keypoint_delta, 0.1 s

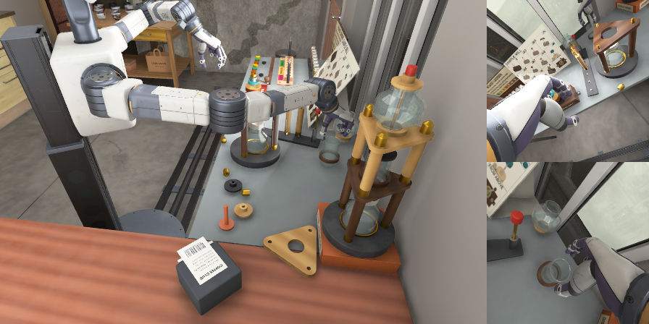R 323 578 911, 0 100 0, 92 0 38, 74, tips 15 2 124, 23 91 126, 7 91 126, -10 40 66, -21 39 59. L -132 436 1219, -2 100 -1, -99 -2 11, 45, tips 15 -17 125, 24 -77 126, 6 -77 125, -10 -40 66, -21 -39 60. Base. Camera 710, 0 61 79, 100 0 0

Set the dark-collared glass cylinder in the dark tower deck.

R500504500496500498504500502t500500500i500500500m500500500r500500500l499500500 L500500500496500500505500499t500500500i500500500m500500500r500500500l500500500 B500500500
